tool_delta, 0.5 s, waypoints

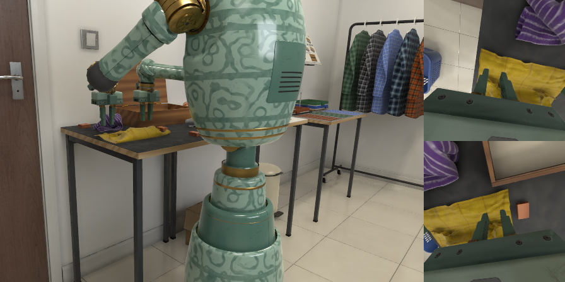R -280 232 1440, -2 100 1, 65 1 76, 26. L -407 233 1299, -3 100 2, 66 0 75, 26. Base. Camera 1094, 1 22 98, 100 -4 0

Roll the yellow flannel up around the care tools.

R521502501500512500500 L522498501500511500500
